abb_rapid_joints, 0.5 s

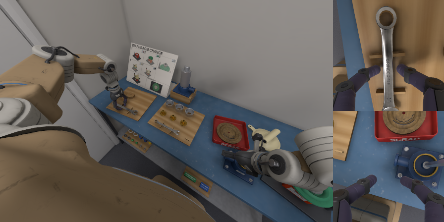R joints 105 15 -116 127 -60 -25 -83, 354 -104 131, 34 18 -92, 20 -97 -12, 39, tips 0 -28 146, 0 28 146. L joints 85 61 -115 61 -62 11 -82, 369 573 30, 0 0 -100, 100 8 0, 27, tips 0 22 146, 0 -21 146. Torso joints 498. Base. Head 32 50. Camera 87 43 603, 54 34 -77, 53 -85 0
T_ROB_R: MoveAbsJ [104.8,15.0,-116.1,126.6,-59.8,-24.6,-83.3], vmax, fine, tool0;
T_ROB_R: g_MoveTo 39.0;
T_ROB_R: Set_thumb [0.0,-28.0,146.0];
T_ROB_R: Set_index [0.0,27.6,146.2];
T_ROB_L: MoveAbsJ [85.3,60.8,-114.8,60.8,-61.7,11.4,-81.9], vmax, fine, tool0;
T_ROB_L: g_MoveTo 26.7;
T_ROB_L: Set_thumb [0.0,22.0,146.0];
T_ROB_L: Set_index [0.0,-21.3,146.4];
Set_torso [497.9];
Set_base [0.0,0.0,0.0];
Set_head [32.0,49.9];

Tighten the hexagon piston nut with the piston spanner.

T_ROB_R: g_MoveTo 39.1;
T_ROB_R: Set_thumb [0.0,-27.3,145.8];
T_ROB_R: Set_index [0.0,27.7,146.1];
T_ROB_L: MoveAbsJ [85.3,60.8,-114.9,60.7,-61.8,11.5,-81.9], vmax, fine, tool0;
T_ROB_L: g_MoveTo 0.0;
T_ROB_L: Set_thumb [0.0,8.8,142.4];
T_ROB_L: Set_index [0.0,-5.2,141.4];
